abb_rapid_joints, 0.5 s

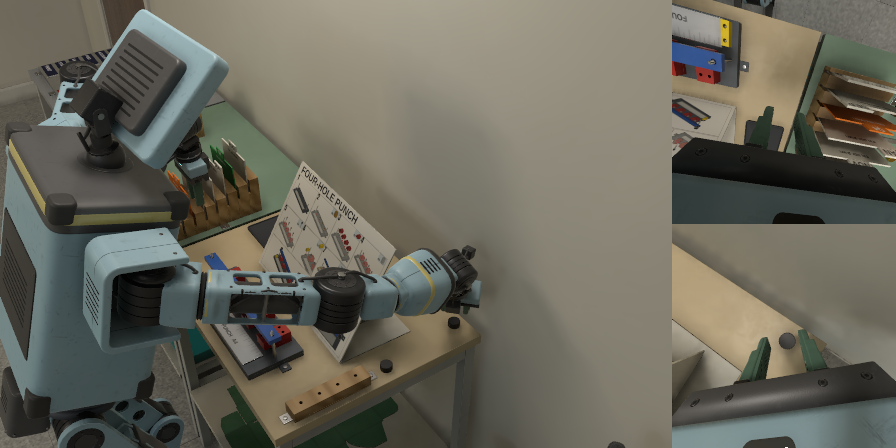R joints 95 27 -92 36 109 -54 136, 706 -292 59, 31 32 -89, 71 -71 -1, 40. L joints 126 72 -112 137 87 -81 64, 336 297 180, 1 0 -100, 1 100 0, 30. Torso joints 457. Base. Camera -164 -1276 1280, 40 69 -60, 85 -52 -4
T_ROB_R: MoveAbsJ [95.2,27.0,-92.1,35.9,108.6,-53.5,135.6], vmax, fine, tool0;
T_ROB_R: g_MoveTo 39.8;
T_ROB_L: MoveAbsJ [125.5,71.8,-112.4,137.0,86.7,-80.5,64.3], vmax, fine, tool0;
T_ROB_L: g_MoveTo 29.7;
Set_torso [456.6];
Set_base [0.0,0.0,0.0];

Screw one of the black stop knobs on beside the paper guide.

T_ROB_R: MoveAbsJ [94.6,26.9,-92.0,35.8,108.3,-52.8,135.9], vmax, fine, tool0;
Set_base [0.1,0.0,0.0];
